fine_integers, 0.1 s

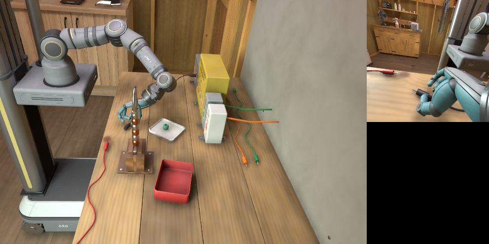R 375 -282 16, -20 -55 -81, -94 33 1, 14, tips 14 21 90, 14 59 92, 5 37 62. Base. Camera 487 -1123 644, 9 81 -58, 100 -6 8
37526,-28227,1639,14964,-21066,4750,1410,1432,2105,9020,1424,5855,9165,542,3695,6223,0,0,0

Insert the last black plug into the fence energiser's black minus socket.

37330,-28469,160,14968,-21059,4766,711,1432,2603,9020,1424,5359,9165,543,3696,6234,-3,-1,0
